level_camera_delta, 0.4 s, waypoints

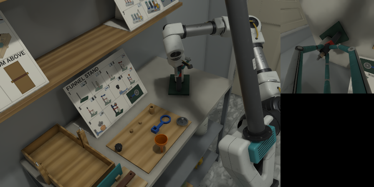R 132 757 1093, 14 81 57, -94 29 -16, 25, tips 0 -20 199, 13 7 197, -19 11 199. Base. Camera 925, -6 64 77, 99 10 0

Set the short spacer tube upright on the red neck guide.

R500502500500500500485t500506498i499499500m507492497 B500500500
